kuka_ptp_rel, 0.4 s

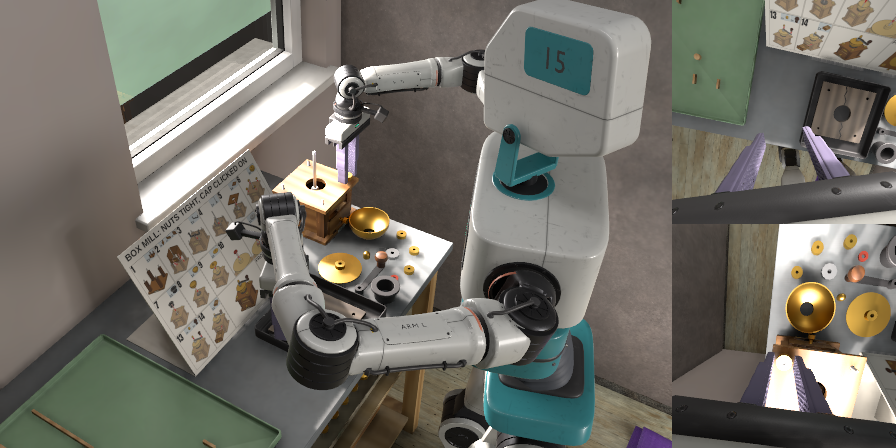R joints 88 69 -89 93 -91 88 -137, 463 -418 129, 0 0 -100, 32 95 0, 31. L joints 104 35 -98 102 -79 88 68, 450 139 197, 0 0 -100, 5 -100 0, 61. Torso joints 376. Base. Camera 140 1009 1215, 18 -74 -65, -97 -24 0

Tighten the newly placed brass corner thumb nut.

R: PTP_REL {A1 -0.45, A2 -0.06, A3 0.56, A4 -0.28, A5 0.18, A6 0.35, A7 -14.05}
R: GRIP(0.4)
